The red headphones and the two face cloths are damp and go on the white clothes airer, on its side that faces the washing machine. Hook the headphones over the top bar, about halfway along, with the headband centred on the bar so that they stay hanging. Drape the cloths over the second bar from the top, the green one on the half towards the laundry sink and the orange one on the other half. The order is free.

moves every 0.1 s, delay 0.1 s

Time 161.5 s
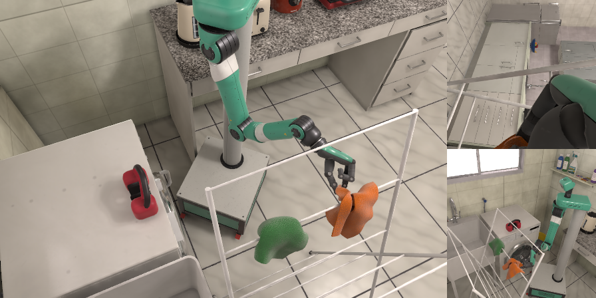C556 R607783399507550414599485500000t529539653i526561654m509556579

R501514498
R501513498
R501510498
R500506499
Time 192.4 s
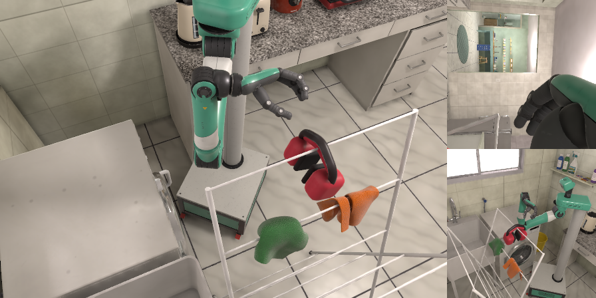C556 R549690420577541452562464569050t521523654i534593655m509593654

hold
R500500500
hold
hold
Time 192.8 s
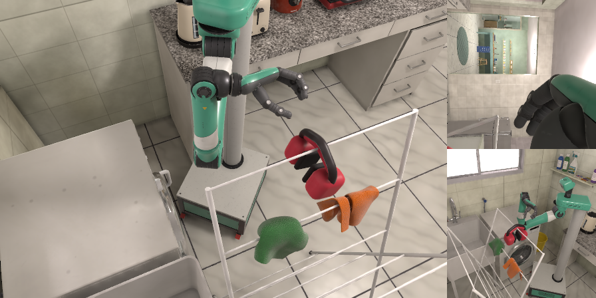C556 R549690420578541452562464570050t521523654i534593655m509593654

hold
hold
hold
hold
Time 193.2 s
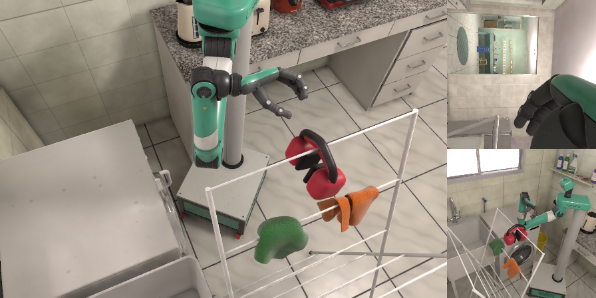C556 R549690420578541452562464570050t521523654i534593655m509593654

hold
hold
hold
hold
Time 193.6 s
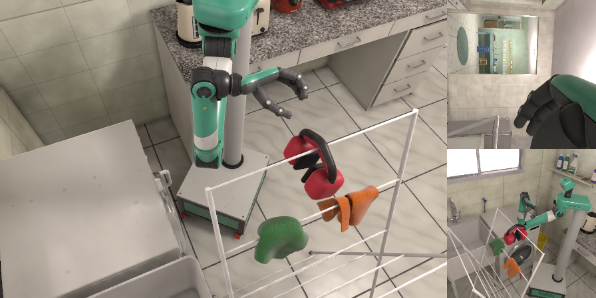C556 R549690420578541452562464570050t521523654i534593655m509593654

hold
hold
hold
hold
